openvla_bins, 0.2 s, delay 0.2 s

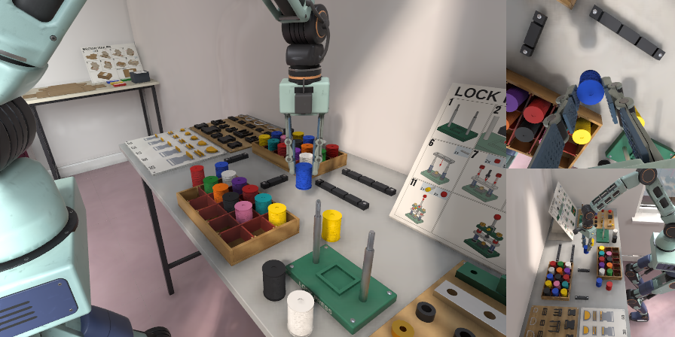R 112 -10 691, 6 90 43, 98 3 -20, 35. Base. Camera 1184, -5 -90 -43

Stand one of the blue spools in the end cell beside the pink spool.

106 138 104 128 128 128 58 128 128 128
